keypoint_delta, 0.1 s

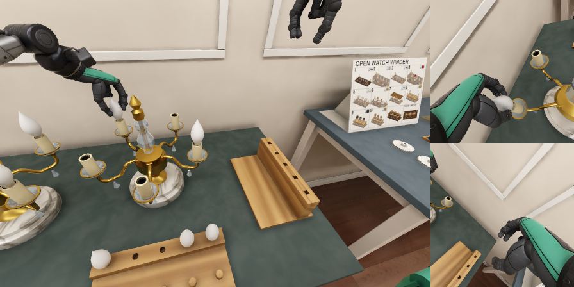R 204 54 446, -1 100 1, -44 -1 90, 44, tips 15 17 124, 24 76 125, 6 76 125, -10 40 66, -21 39 60. L -295 272 468, 1 100 -3, -36 -2 -93, 28, tips 16 -26 124, 24 -68 125, 7 -69 125, -10 -40 59, -21 -39 53. Base. Head -14 32. Camera 518, 2 65 76, 100 -4 0

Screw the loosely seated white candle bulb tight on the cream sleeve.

R500500500502500497498500505t500500500i500501500m500500500r500500500l500500500 L498499501500502520509500481t501488497i499506499m500506498r500499499l500499498 B500500500
